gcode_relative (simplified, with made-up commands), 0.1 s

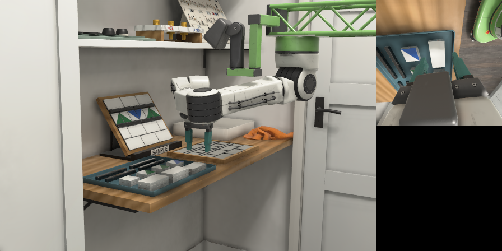R 660 82 89, 0 0 -100, -98 -18 0, 63. Base. Camera -282 1457 438, 58 -80 -16, -81 -58 1

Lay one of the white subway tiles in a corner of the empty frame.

G91 G1 X0.7 Y5.1 Z-8.3 A0.1 B-0.2 C-1.6 S63.0
